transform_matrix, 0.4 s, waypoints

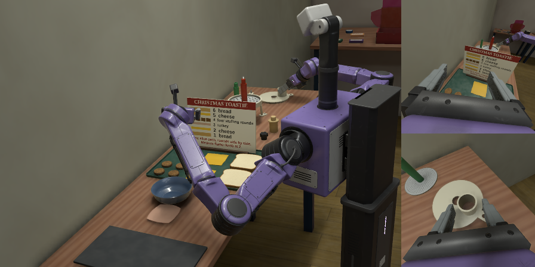R 586 -558 50, 76 -2 -65, -3 -100 0, 63. L 429 303 265, 60 -75 -27, -80 -59 -13, 94. Base. Camera -663 1327 844, 64 -65 -41, -73 -67 -9
right matrix: 0.647 -0.025 0.762 0.586 -0.015 -1.000 -0.021 -0.558 0.763 0.002 -0.647 0.050; gripper: 0.063
left matrix: 0.061 -0.798 0.600 0.429 -0.289 -0.589 -0.754 0.303 0.955 -0.128 -0.266 0.265; gripper: 0.094
base: 0.000 0.000 0.000

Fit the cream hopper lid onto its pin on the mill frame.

right matrix: 0.646 -0.025 0.763 0.591 -0.014 -1.000 -0.021 -0.558 0.764 0.003 -0.646 0.045
left matrix: 0.060 -0.798 0.600 0.429 -0.289 -0.589 -0.754 0.303 0.955 -0.128 -0.266 0.265
base: 0.000 0.000 0.001
